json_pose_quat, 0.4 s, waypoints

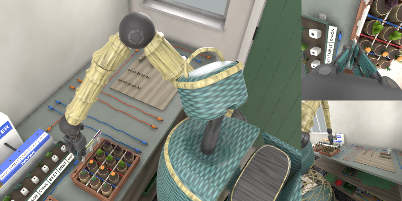R 564 159 927, -1 0 -100, -99 -15 1, 3. Base. Camera -104 493 2060, 41 -53 -75, -78 -62 1
{"arm": {"position": [0.564, 0.159, 0.927], "rotation": [0.004, 0.759, -0.651, -0.002], "gripper": 0.003}, "base": [0.000, 0.000, 0.000]}

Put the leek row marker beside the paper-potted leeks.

{"arm": {"position": [0.564, 0.159, 0.926], "gripper": 0.032}}
